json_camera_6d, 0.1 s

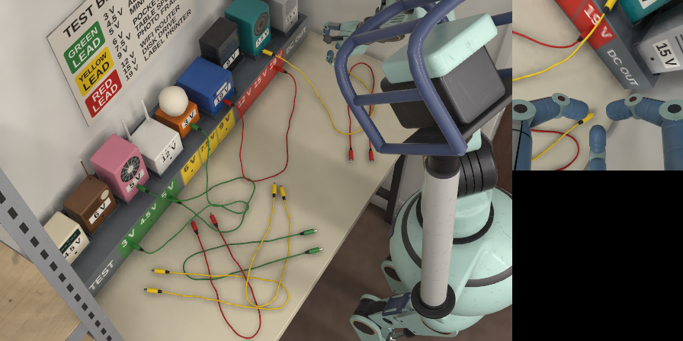R 202 -333 1866, -47 7 88, 30 -93 23, 22, tips 0 -19 133, 16 9 132, -17 10 133. Base. Camera 1541, -7 -53 -84
{"arm": {"position": [0.202, -0.333, 1.866], "rotation": [-0.834, -0.369, -0.411, 0.296, -0.927, 0.232], "gripper": 0.022, "thumb": [0.000, -0.019, 0.133], "index": [0.016, 0.009, 0.132], "middle": [-0.017, 0.010, 0.133]}, "base": [0.000, 0.000, 0.000]}

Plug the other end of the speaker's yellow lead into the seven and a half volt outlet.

{"arm": {"position": [0.239, -0.331, 1.898], "rotation": [-0.864, -0.372, -0.339, 0.311, -0.924, 0.222], "gripper": 0.022, "thumb": [0.000, -0.020, 0.133], "index": [0.016, 0.009, 0.132], "middle": [-0.016, 0.009, 0.133]}, "base": [0.000, 0.000, 0.000]}
